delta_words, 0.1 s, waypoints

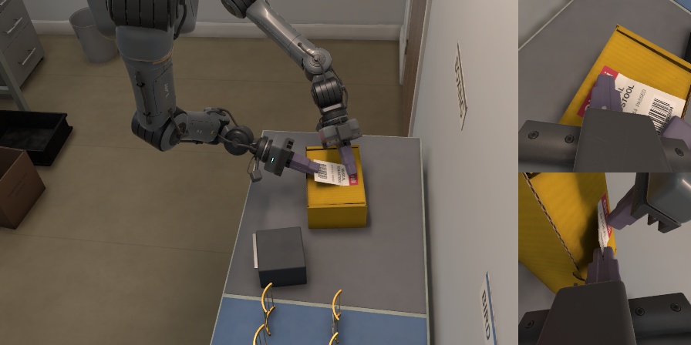R 50 1034 1007, 91 30 -29, 31 -95 -1, 0. L 144 1038 999, 24 66 -71, -95 0 -31, 0. Base. Camera 1142, -6 72 70, 100 9 0

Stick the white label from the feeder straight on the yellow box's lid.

R left 1 near 1 tipaway 0 close 1 L left 2 down 4 away 1 tipaway 0 open 1 B500500500
